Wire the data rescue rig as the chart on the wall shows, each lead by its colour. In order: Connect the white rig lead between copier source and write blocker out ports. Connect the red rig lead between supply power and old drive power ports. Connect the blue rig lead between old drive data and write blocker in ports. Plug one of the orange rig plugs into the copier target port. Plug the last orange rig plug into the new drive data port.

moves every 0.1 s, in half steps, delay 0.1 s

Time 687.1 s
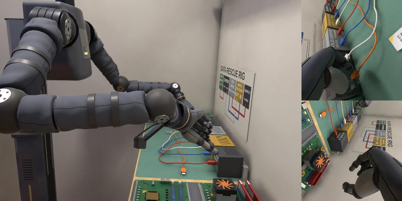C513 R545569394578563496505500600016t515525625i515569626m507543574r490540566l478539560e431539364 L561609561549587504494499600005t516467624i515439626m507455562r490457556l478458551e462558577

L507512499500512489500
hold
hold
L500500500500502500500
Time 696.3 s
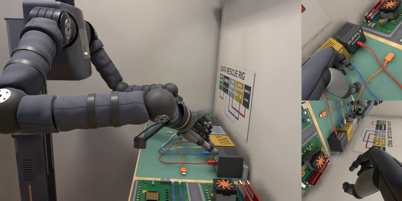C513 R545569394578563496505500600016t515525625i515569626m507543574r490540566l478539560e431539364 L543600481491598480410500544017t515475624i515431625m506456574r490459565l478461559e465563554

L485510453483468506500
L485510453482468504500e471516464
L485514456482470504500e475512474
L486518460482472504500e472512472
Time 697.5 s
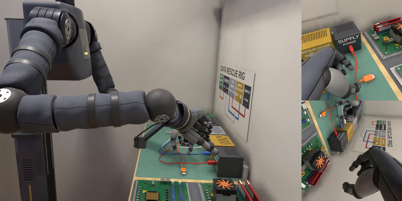C513 R545569394578563496505500600016t515525625i515569626m507543574r490540566l478539560e431539364 L537606463498588453400500504017t515475624i515431625m506456574r490459565l478461559e454569541

L502528465500502500500e527486490
L502534473e525488495
L500542483500502500500e523490500
L499542493e520490503
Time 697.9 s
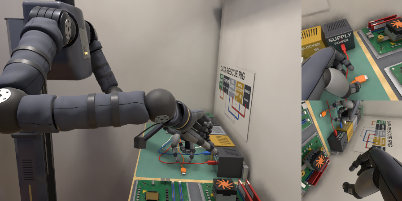C513 R546569394578563496505500600016t515525625i515569626m507543574r490540566l478539560e431539364 L538611456498588453400500505017t515475624i515431625m506456574r490459565l478461559e459566539

L500536500e514492506
L501524501e510496504
L501512501e506498503
hold
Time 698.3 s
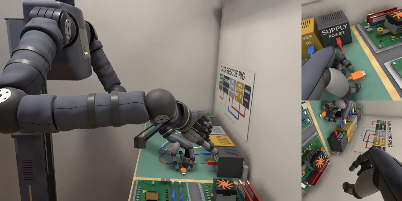C513 R545569394578563496505500600016t515525625i515569626m506543574r490540566l478539560e431539364 L538618455498588453400500505017t515475624i515431625m506456574r490459565l478461559e462564540

hold
hold
Lt499496500i500505500
hold
Li500505500
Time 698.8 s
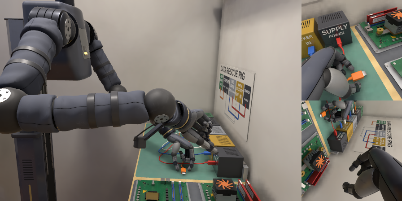C513 R545569394578563496505500600016t515525625i515569626m506543574r490540566l478539560e431539364 L538618455498588453400501505016t516475624i515432626m506456574r490459565l478461559e463564540

Lt499495500i500506500
Li501506500
Lt499495500i501506500
Lt499495500i501507500
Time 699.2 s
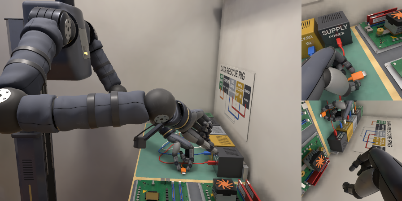C513 R545569394578563496505500600016t515525625i515569626m507543574r490540566l478539560e431539364 L538618455498588453400501505009t516471625i516438626m506456574r490459565l478461559e463564540

hold
Lt500490497i502512496m500500499
Lt501478492i504522490m500500497r500500497l501500498
Lt502469486i505530484
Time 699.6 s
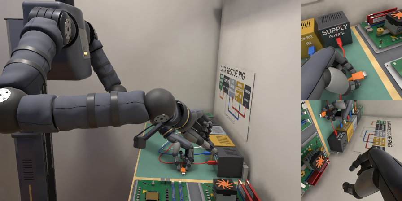C513 R545569394578563496505500600016t515525625i515569626m507543574r490540566l478539560e431539364 L538618455498588453400500505006t516470625i517442626m506456573r490459565l478461559e463564540

Li502528485m500500497r500500497l501499497
L494494503t503468487i500528485m500500497r500500497
L486472506m500500497l501499498
L470444510499494504500t505472489i504526487m500500497r500500497l500500498
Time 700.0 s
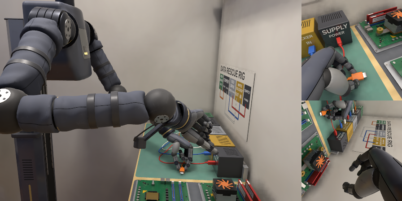C513 R545569394578563496505500600016t515525625i515569626m506543574r490540566l478539560e431539364 L537618455498588453400500505005t514469624i517443625m506456569r490459561l479460556e462564541

L452424517501486510500t505479493i503518493m500500497l500500498
L436420524501480513500t504483495i502514495m500500497r500499497l500500498
L426426533503476511500t504479493i503518493m500500497l500499498e457518519
L421438542504474513500t503477492i503522491m500500497r500499498l500499498
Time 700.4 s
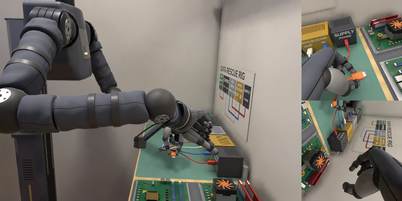C513 R545569394578563496505500600016t515525625i515569626m507543574r490540566l478539560e431539364 L526602459497588453400493494005t516469624i516442626m506456566r490459558l479460553e456568545

L420448553506474511500t503474491i505525489r500499498
L423454565506472509500t503472489i504528486m500499498l500499499
L430460574506470509500t504470487i505531484r499499499
L437466582507468507500e449510531
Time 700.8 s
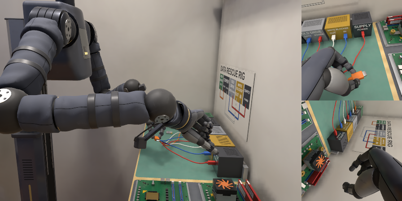C513 R546569394578563496505500600016t515525625i515569626m507543574r490540566l478539560e431539364 L509591472501590456404487473005t516468624i516442626m506455563r490458556l478458551e445572550

L444470589507468504500e453506535
L453472594506466503500e452504536
L460476599507464501500e453500535
L467480600508462500500e456498535
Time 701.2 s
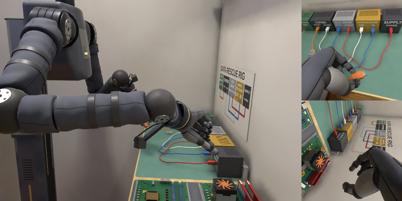C513 R546569394578563496505500600016t515525625i515569626m507543574r490540566l478539560e431539364 L498584491509592461414487450005t517468624i516442626m507455562r489457556l478458551e433573557

L474482602507462499500e459496538
L482486599507462499500e462494538
L492490598506462497500e463492531
L499496593506462494500e445498507
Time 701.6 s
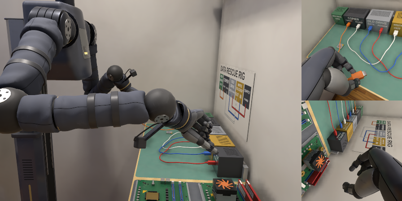C513 R545569394578563496505500600016t515525625i515569626m507543574r490540566l478539560e431539364 L494581510518593468429490430005t517468624i516442626m507455562r489457556l478458551e424572565

L505500591506462494500e429502477
L509504586504462493500e430502460
L512506584506462492500e452500471
L515510581506462492500e476498493
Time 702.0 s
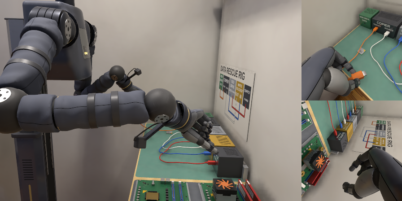C513 R545569394578563496505500600016t515525625i515569626m507543574r490540566l478539560e431539364 L496581532532592479454495411005t517468624i516442626m507455562r489457556l478458551e411572563

L516510579503462492500e489498503
L512510578501462490500t502473489i505528486e490498501
L509508575501462490500t501481494i504520492r500499499l500500499e492500500
L507506578501468490500t501487496i503515494e491496508
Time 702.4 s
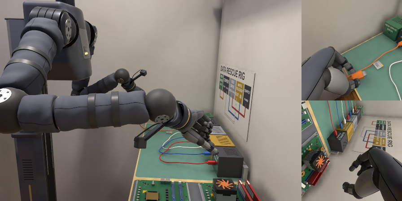C513 R546569394578563496505500600016t515525625i515569626m507543574r490540566l478539560e431539364 L499583548541591489477499403005t517468624i516442626m507455562r489457556l478458551e407572562

L508508588501478493500i501516494e489492525
L516512599500486497500t502486496e494488540
L529514601i501515494e505486548
L550520588t503483495i502516494e524492541
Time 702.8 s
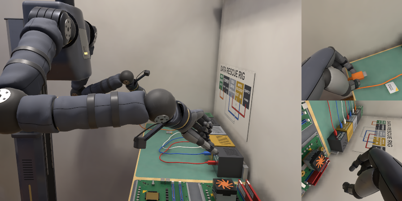C513 R545569393578563496505500600016t515525625i515569626m507543574r490540566l478539560e431539364 L501585567547588497495500400006t516469624i517442626m506455562r490457555l478458550e405570567

L573528566t503480493i502519492l501500501e551500526
L589532542t503477492i503522491e571506512
L597534525t503474491i505525489e581508499
L600536513t503472489i506527487e586506491
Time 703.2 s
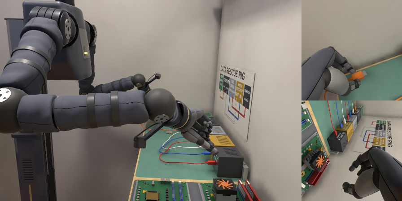C513 R545569394578563496505500600016t515525625i515569626m507543574r490540566l478539560e431539364 L518591583547588497495499400006t517469624i516442626m507455562r490457555l478458551e415569573

L602538506t503469487i506530485e588502484
L602540501e589498479
L602542495t503470487e588494478
L600544494i506530484e588488475
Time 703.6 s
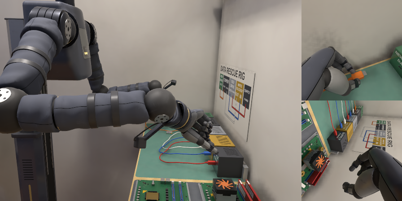C513 R545569394578563496505500600016t515525625i515569626m507543574r490540566l478539560e431539364 L540600585546589497496499400005t517468624i516442626m507455562r490457555l478458551e434570571

L598548491e588482472
L584546491
L562536492
L537520492
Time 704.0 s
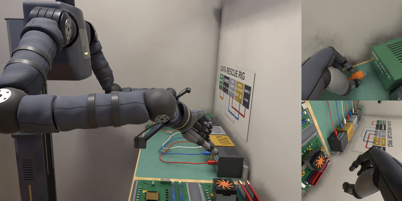C513 R546569394578563496505500600016t515525625i515569626m507543574r490540566l478539560e431539364 L559610584546589497496499400005t517468624i516442626m507455562r490457555l478458551e453566565

L514506494
Lt502473489i505528487
Lt501481494i504520492
Lt500486496i502515495
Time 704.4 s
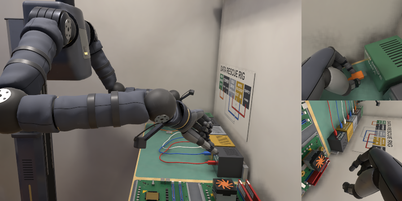C513 R545569394578563496505500600016t515525625i515569626m506543574r490540566l478539560e431539364 L562611583547588498495500400005t517468624i517442626m506455562r490457555l478458551e458565563

L503500500501502499500i500516494
L507498501501504499500t503486496
L511498503t504486496
L516498502
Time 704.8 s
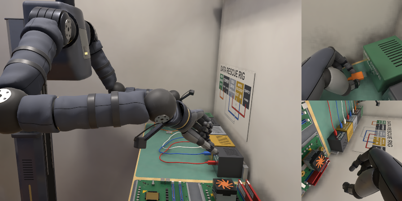C513 R545569394578563496505500600016t515525625i515569626m507543574r490540566l478539560e431539364 L563611584547588497494500400006t516469625i516442626m506455562r490457555l478458551e458564564

L516500499
L514500497500498500500
L513500499500494500500
L514500497499492499500
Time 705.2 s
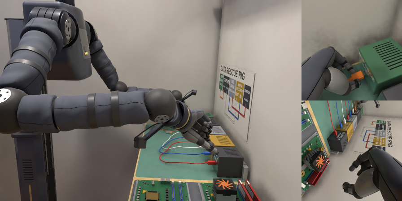C513 R545569394578563496505500600016t515525625i515569626m506543574r490540566l478539560e431539364 L566611583547588498495500400006t517469625i516442626m506455562r490457555l478458551e461563563

L514500497499492499500t502482494i503518492
Lt503479493i504521491
Lt504476491i504524489
Lt505473490i501527487
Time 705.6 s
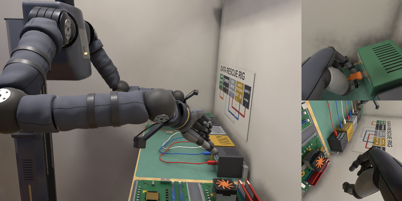C513 R545569394578563496505500600016t515525625i515569626m507543574r490540566l478539560e431539364 L568611584547588500500500400005t515468624i525442626m506455562r490457555l478458551e464562561

Lt506472488i497530484
Lt509474490i502528487
Lt509477492i504523490
Lt509473489i505526488
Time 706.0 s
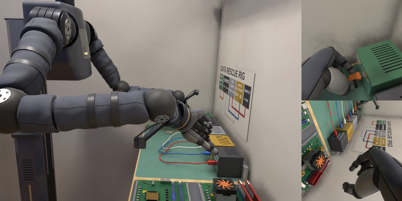C513 R545569394578563496505500600016t515525625i515569626m507543574r490540566l478539560e431539364 L568611583548588499499500400005t514469624i516442626m507455562r490457555l478458551e465562561

Lt508470487i506528486
Lt508469486i506529485
L501500501501502501500
L501500504501508501500t508469487
L504500504500510500500
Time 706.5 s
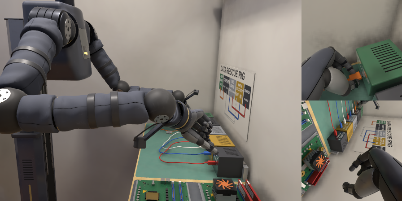C513 R545569394578563496505500600016t515525625i515569626m507543574r490540566l478539560e431539364 L568611583547588499498500400005t515469624i516442625m507455562r490457555l478458551e464562561

L508500503499504499500
L514500500500496500500
L520502497500492500500
L521502496501492499500
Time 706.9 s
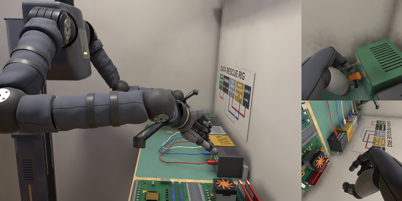C513 R545569394578563496505500600016t515525625i515569626m507543574r490540566l478539560e431539364 L569611583547588498496500400005t514469624i516442625m507455562r490457555l478458551e465561561

hold
L516500499t512469487
L511500500499504499500
R504502499 L508502500499506499500
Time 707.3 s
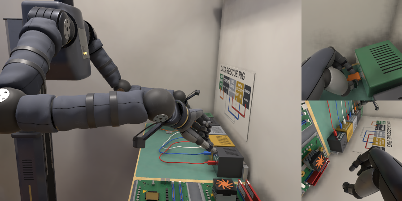C513 R545569394578563496505500600016t515525625i515569626m507543574r490540566l478539560e431539364 L569611583547588500499501400005t512468624i516442625m507455562r490457555l478458551e467560560

hold
R504502501 L508502500
Lt512469487i506529486
hold
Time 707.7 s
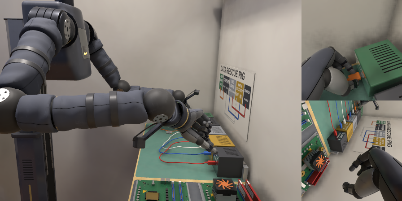C513 R545569393578563496505500600016t515525625i515569626m507543574r490540566l478539560e431539364 L569611583547588499497500400005t513469624i516442625m507455562r490457555l478458551e465561561

L513500499
L518500499
L524500496500498497500
L527502496500496497500t513469486
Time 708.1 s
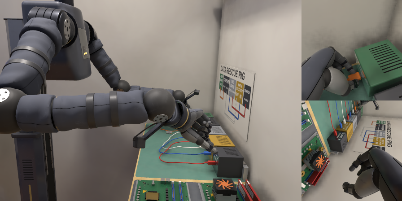C513 R545569394578563496505500600016t515525625i515569626m507543574r490540566l478539560e431539364 L569611583547588499497500400005t514469624i516442625m507455562r490457555l478458551e466561561

L524502496
L521502496499498499500t503470487i506530485
hold
hold
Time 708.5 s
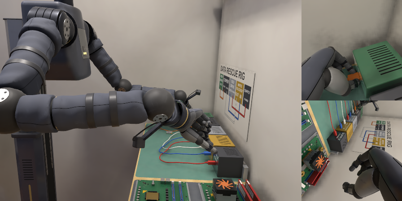C513 R545569394578563496505500600016t515525625i515569626m507543574r490540566l478539560e431539364 L571611583547588500499500400005t515468624i516442625m507455562r490457555l478458551e468559560

L514502497
L506502500500506497500
L500502500501508499500
L500502500
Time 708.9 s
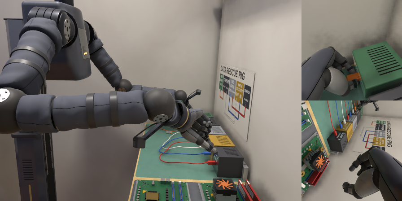C513 R545569394578563496505500600016t515525625i515569626m507543574r490540566l478539560e431539364 L571611583547588500500500400005t512468624i516442626m507455562r490457555l478458551e468560560

L503502500500502500500
hold
hold
L500502500t503470487
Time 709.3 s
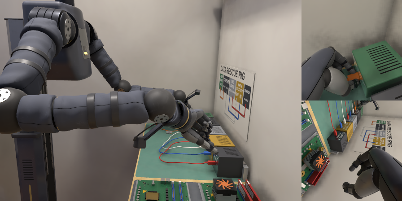C513 R545569394578563496505500600016t515525625i515569626m507543574r490540566l478539560e431539364 L571611583547588499496501400005t514468624i516442626m507455562r490457555l478458551e466560561

L496502499
hold
hold
hold
Lt501484495i503517494
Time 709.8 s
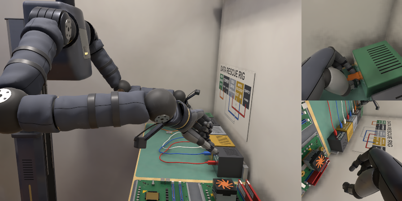C513 R546569394578563496505500600016t515525625i515569626m507543574r490540566l478539560e431539364 L570611583548588499496501400005t514468624i516442626m507455562r490457555l478458551e466561561

Lt499500500i500501500
Lt500502500i500499500
Lt499503500i499498500
Lt500503499i500497499
Lt500507500i499492499m500500502r500501502l500501501
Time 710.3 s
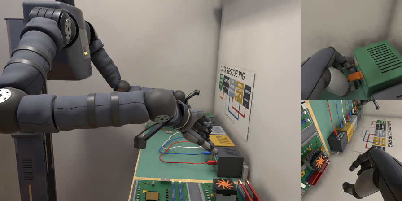C513 R545569394578563496505500600016t515525625i515569626m507543574r490540566l478539560e431539364 L570611583547588499496501400009t514471624i516439626m507455562r490457555l478458551e466561561

Lt501514500i500483499m500503504r501504504l501502505
Lt501513501i500484500m500500505r500501505l500501503
Li500490500m500500506r500501503l501501505
Lm500500506r500499504l501501504
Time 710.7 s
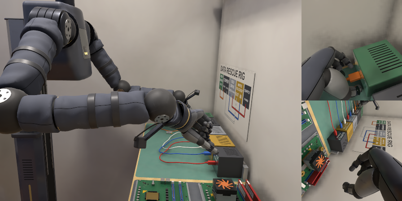C513 R545569394578563496505500600016t515525625i515569626m507543574r490540566l478539560e431539364 L570611583547588499496501400030t515484624i516422625m507456567r490459560l478460555e465561561

Lm500500505r500500504
Lm500500504l500501502
L497488500r500500502l500500502e496498513
L492470500r500500502l500500501e490500521
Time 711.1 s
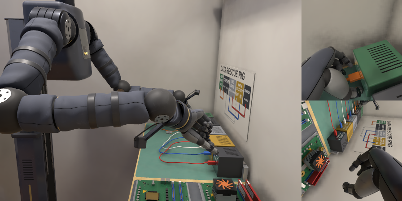C513 R546569394578563496505500600016t515525625i515569626m506543574r490540566l478539560e431539364 L570611583547588499496501400033t515486625i515421625m507456573r490459564l479461559e466561561

L483450494499500496500e476510518
L475434486499500490500r500501501e462518512
L469424474500500483500e455522508
L466424469499500479500
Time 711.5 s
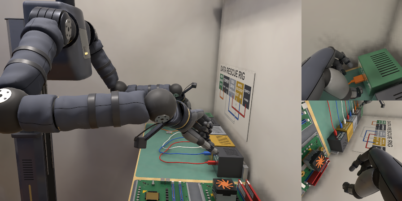C513 R546569394578563496505500600016t515525625i515569626m507543574r490540566l478539560e431539364 L566599581552585498496500400033t515486625i515421625m507456574r490460566l478461559e461563564

L465430462497500477500
L465434459499500476500
L469444460499500479500
L476460467499500484500
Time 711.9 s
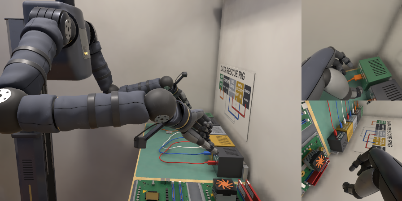C513 R546569394578563496505500600016t515525625i515569626m507543574r490540566l478539560e431539364 L559583572566575497496500400033t515486625i515421625m507456574r490460566l479461559e450568564

L486476480500500492500
L494490491
hold
hold
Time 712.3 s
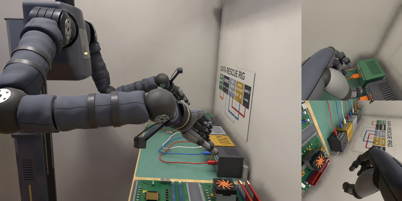C513 R545569394578563496505500600016t515525625i515569626m507543574r490540566l478539560e431539364 L556578569570572497496500400033t515486625i515421625m507456574r490460566l479461559e447569562

hold
hold
hold
hold
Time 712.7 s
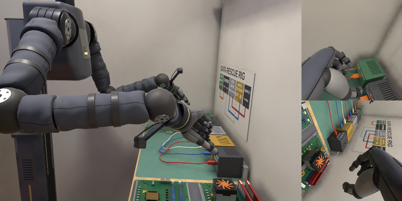C513 R545569394578563496505500600016t515525625i515569626m507543574r490540566l478539560e431539364 L556579569570572497496500400033t515486625i515421625m507456574r490460566l479461559e447569562

hold
hold
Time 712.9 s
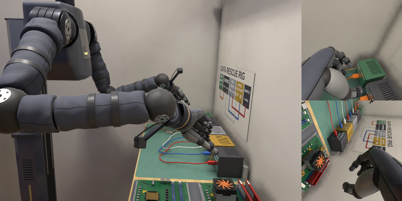C513 R546569394578563496505500600016t515525625i515569626m507543574r490540566l478539560e431539364 L556579569570572497496500400033t515486625i515421625m507456574r490460566l479461559e447569562

hold
L500500500
done
